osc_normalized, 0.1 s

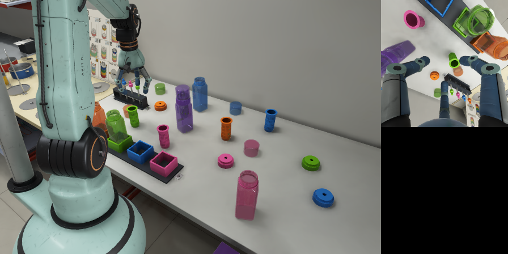R 351 191 208, -1 2 -100, -12 99 2, 67, tips 0 -41 146, 36 21 146, -36 21 146. Base. Camera -244 -508 671, 64 49 -59, 58 -81 -5

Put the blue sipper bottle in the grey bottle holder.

[0.140, -0.012, 0.009, 0.000, 0.000, 0.000, 0.05, 0.000, 0.000, 0.000, 0.000, 0.000, 0.000, 0.000, 0.000, 0.000, 0.000, 0.000, 0.000]
